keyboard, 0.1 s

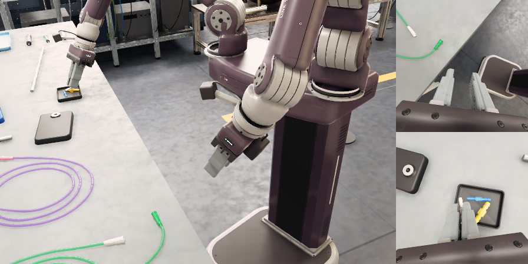R -442 517 1175, -38 87 -32, -65 0 76, 8. L 22 432 583, -41 87 29, 60 1 80, 30. Base. Camera 570, -2 53 85, 100 4 0

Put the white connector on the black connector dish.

R> a4 f5 s1 q2 x8
